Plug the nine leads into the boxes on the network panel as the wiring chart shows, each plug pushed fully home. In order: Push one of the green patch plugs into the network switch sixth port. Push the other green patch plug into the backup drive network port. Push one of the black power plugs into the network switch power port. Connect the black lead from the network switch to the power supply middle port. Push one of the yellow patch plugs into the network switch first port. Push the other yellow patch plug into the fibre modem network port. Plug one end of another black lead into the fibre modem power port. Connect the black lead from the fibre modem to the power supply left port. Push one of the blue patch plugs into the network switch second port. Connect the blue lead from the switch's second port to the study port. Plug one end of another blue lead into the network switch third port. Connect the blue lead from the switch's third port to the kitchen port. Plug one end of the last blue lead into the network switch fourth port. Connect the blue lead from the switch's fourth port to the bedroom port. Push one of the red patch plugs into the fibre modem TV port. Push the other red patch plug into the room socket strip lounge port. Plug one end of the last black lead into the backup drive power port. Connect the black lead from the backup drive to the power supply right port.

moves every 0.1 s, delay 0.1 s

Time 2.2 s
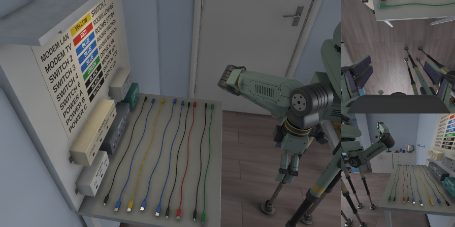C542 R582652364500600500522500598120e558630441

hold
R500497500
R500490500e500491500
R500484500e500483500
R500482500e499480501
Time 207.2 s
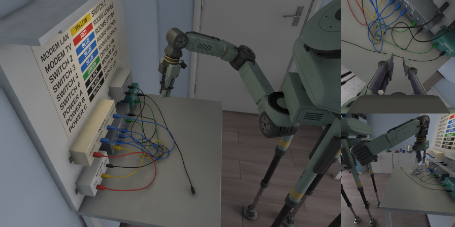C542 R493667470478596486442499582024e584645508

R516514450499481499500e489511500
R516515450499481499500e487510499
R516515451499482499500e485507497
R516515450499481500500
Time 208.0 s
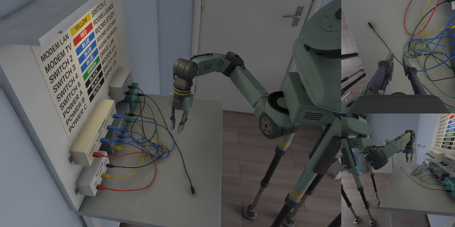C542 R507679427490597476408500539024e571651505

R517516451499481500500e470506485
R516516450499481500500e468504482
R516514451500482500500e466502478
R517515450500482500500e464502474
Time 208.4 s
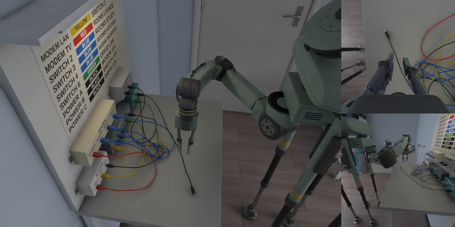C542 R514686405497597475401500512024e558653499

R515517453499482500500e466505473
R514520457499483499500e468508473
R510521469499486499500e477510480
R506521483500490500500e487510489
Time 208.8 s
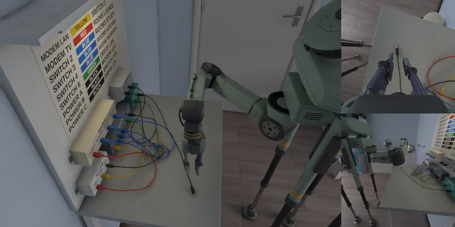C542 R521694385504597475401500486024e543654487

R503515492
R500508498499498500500
hold
hold
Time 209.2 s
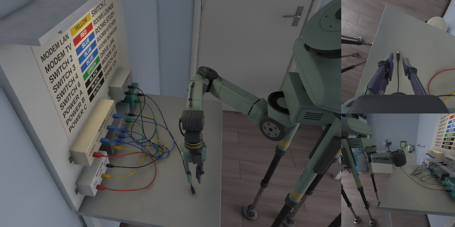C542 R522700382506597475402500478024e539658484

R500500500
hold
R500501500
R500504501
R500510502
R499518503500501501500
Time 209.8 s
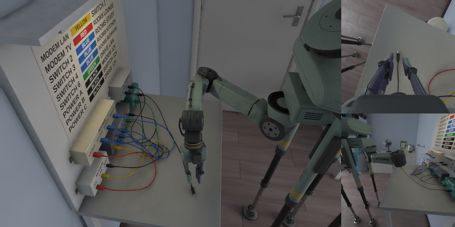C542 R522700382506597475402500479024e539659484

R499525504
R499527504500501500500e504511505
R499525504
R500521502
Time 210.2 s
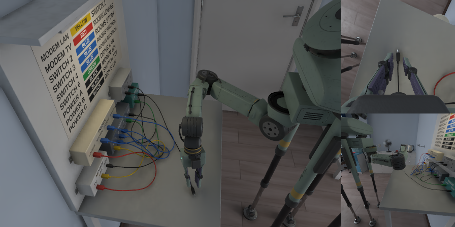C542 R521710384505597475402500480024e541664486

R500517501
R500511501
R500505500
R500502500
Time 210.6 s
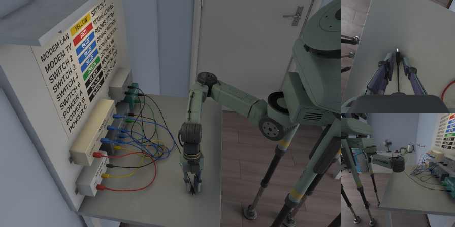C542 R521718385505597475402500480024e541668487

R500501500500500500476
hold
hold
hold
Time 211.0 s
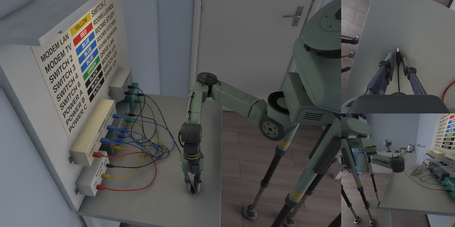C542 R521718385505597475402500480019e541668487

hold
hold
hold
hold
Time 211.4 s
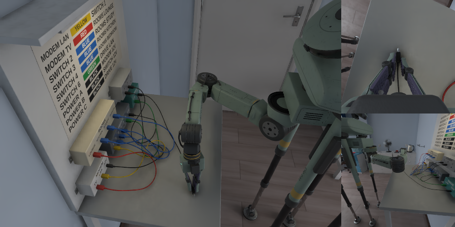C542 R521718385505597475402500480011e541668487

hold
hold
R500496500
R500489500500501500500
R500476500500503500500e500485499
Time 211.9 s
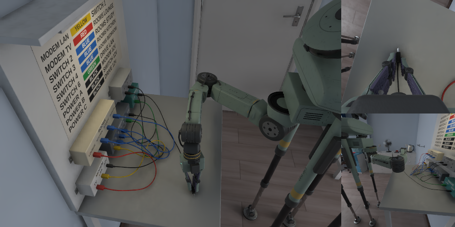C542 R521717385505597475402500480011e541668487

R499465502500506500500e502478500
R496461509500510500500e508478506
R493465517500514500500e514482511
R489471528500517499500e522484517
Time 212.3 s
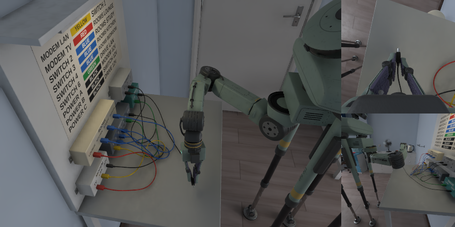C542 R520702387502597474400499492011e543660488

R486478536500518499500
R483480541500518500500
R483481541500518500500
R483482540500519500500e528491516
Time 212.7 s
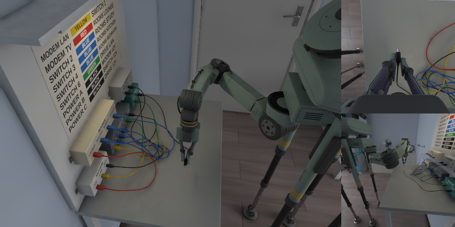C542 R514692403495596474402500518011e554655497

R483482540501519500500e527488514
R484482540501518500500e524490511
R483482541500518500500e523493510
R483482541500519500500e522491508
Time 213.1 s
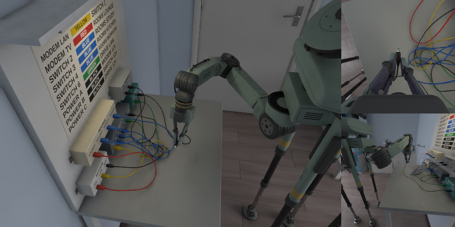C542 R507684421488596476411500545011e566652503

R483482540500519500500e519490506
R483482540501519500500e516489504
R482481541501519500500e515488503
R482481541501519501500e514488502
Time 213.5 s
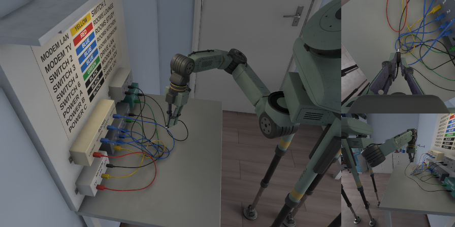C542 R499676438482596481427501568011e574648506

R483481540501518501500e510488500
R483482540500518500500e509487499
R483482541500519500500
R483482540501519501500
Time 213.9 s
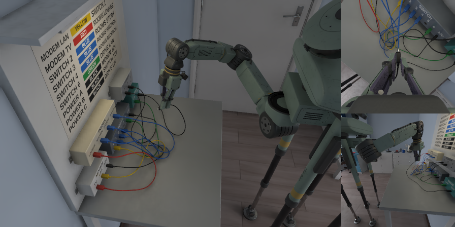C542 R492668456478596486449501586011e579643506

R482483540501519501500
R482486542500519500500e500488496
R481490542500519500500e499488495
R481492543501519501500e496491495
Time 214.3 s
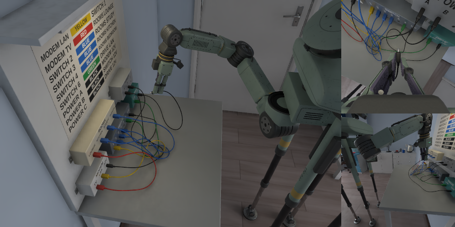C542 R484661474475596493475501597011e579638504

R481496542501518501500e493494495
R479501540501518501500
R477508535501517501500
R474515525501514500500
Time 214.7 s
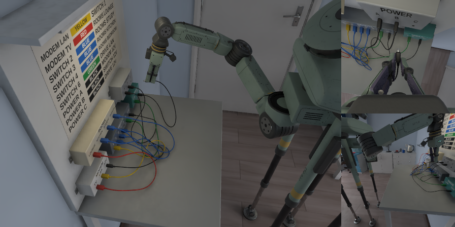C542 R476660492473596500502501600011e576635502

R473520515501511500500
R477516507501507501500e483504494
R482510503501504501500e487501494
R490504500
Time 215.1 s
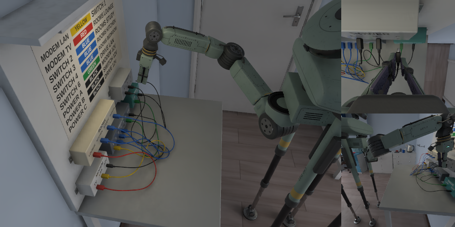C542 R466667499474596505517500599011e568637499

R495502499
R498501500
R499500500
hold
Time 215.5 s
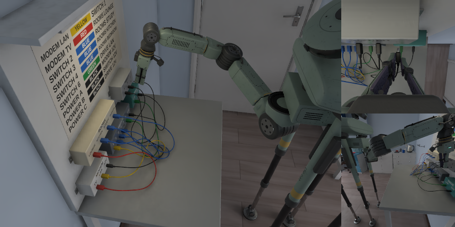C542 R464667499473596505517500598011e566637498

hold
hold
R499500500
R498500500
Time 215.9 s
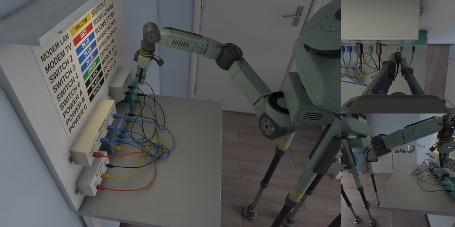C542 R463667499473596505517499599011e565637498

R497500500
R496500500
R495500500
R495500501
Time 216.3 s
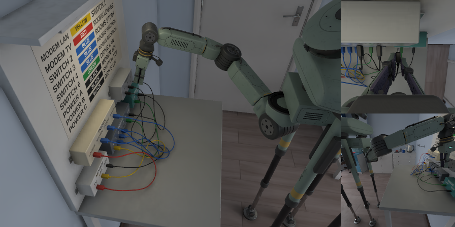C542 R462667499473596505517500599011e564637497

R495500501
R495500501
R494500501
R493500501
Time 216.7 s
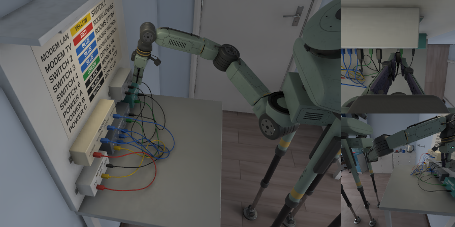C542 R460667499474596505517499599011e562638496

R493500501
R492500501
R491501501
R490501501
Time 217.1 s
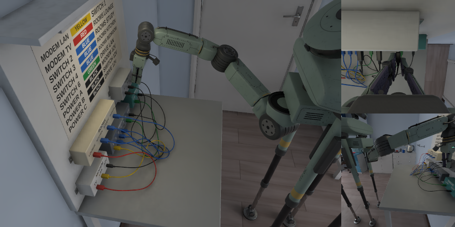C542 R459667499475597505517500599011e560638495

hold
hold
hold
R497500500
R499500500500500502510
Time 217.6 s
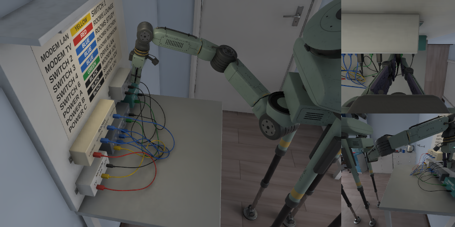C542 R458667499475597505517499599011e559638494

R500500500
hold
hold
hold
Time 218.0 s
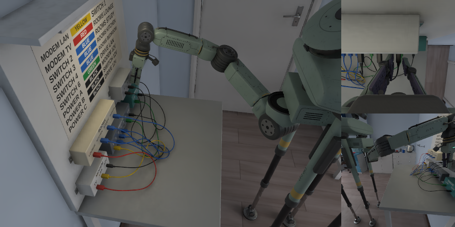C542 R458667499474596505517500599021e560638495

R502496500
R506492499
R513485497e512490503
R521479496500500500503e519487505
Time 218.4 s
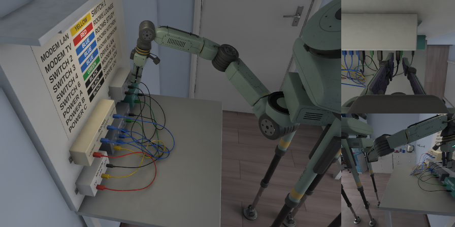C542 R460665499473596505517500599021e561637495

R530476493500500501500e527488509
R535478487500500501520e533489510
R537484478500500501500e535490510
R536490468500500502536e533493509
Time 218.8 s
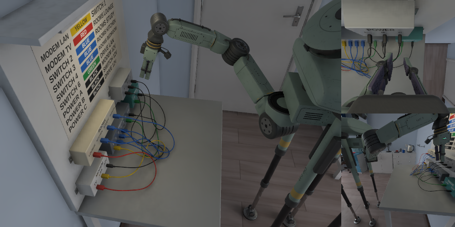C542 R473655495471596506517499598031e572632499

R535495461e530498509
R534497457499500501540e518507509
R533498456499500502533e514508508
R533498456500499502540e515501504
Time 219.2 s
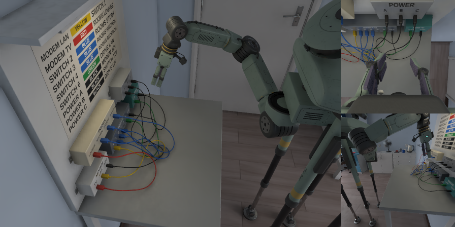C542 R488653477468595506518500598065e584631503

R533498456500499502537e515495501
R533498456499500501540e513494500
R534499461499500501500e514495500
R534499470499500501524e516497501
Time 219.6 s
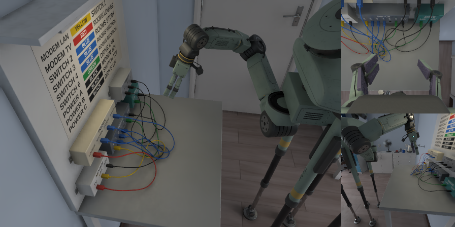C542 R502652459464593507517499598101e591630504

R529499481
R521499490499499500500
R510500496
hold
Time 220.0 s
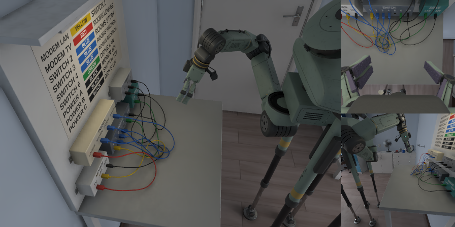C542 R513652452463593506517500599120e597629504

hold
R500501500
hold
R500500500
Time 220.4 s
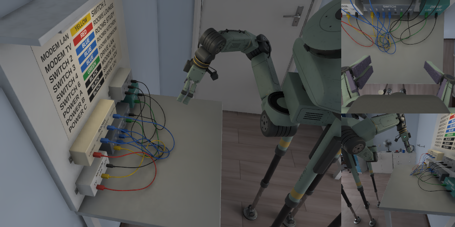C542 R514652452463593506517500599120e598630505

hold
hold
hold
hold
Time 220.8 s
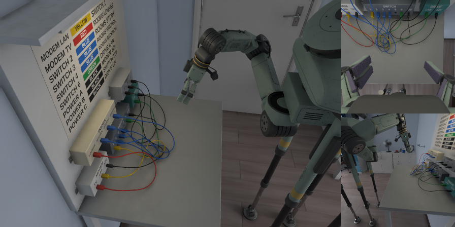C542 R513652452463593506517500599120e598630505

hold
hold
hold
hold
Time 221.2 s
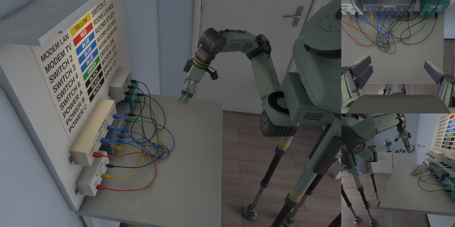C542 R513652452463593506517500599120e598630505

done
